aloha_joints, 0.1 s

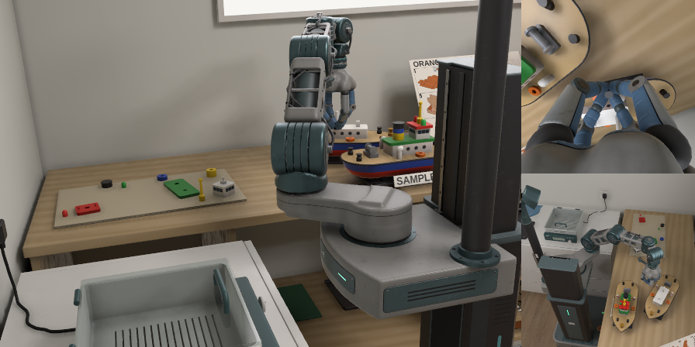R joints 38 78 44 47 31 90 -66, -53 -519 143, 0 1 -100, 16 -99 -1, 8, tips 0 -13 158, 15 0 157, 0 14 158, -13 0 157. Torso joints 576. Base. Camera 548 1013 557, -22 -92 -32, -97 25 -4
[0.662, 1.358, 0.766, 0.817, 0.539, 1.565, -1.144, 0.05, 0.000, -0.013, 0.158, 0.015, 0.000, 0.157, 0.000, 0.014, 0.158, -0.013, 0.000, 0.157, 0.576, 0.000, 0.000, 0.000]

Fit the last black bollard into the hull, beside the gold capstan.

[0.866, 1.252, 0.787, 0.783, 0.496, 1.569, -1.083, 0.00, 0.000, -0.004, 0.154, 0.003, 0.001, 0.151, 0.001, 0.001, 0.151, -0.002, 0.001, 0.152, 0.576, 0.000, 0.000, 0.000]
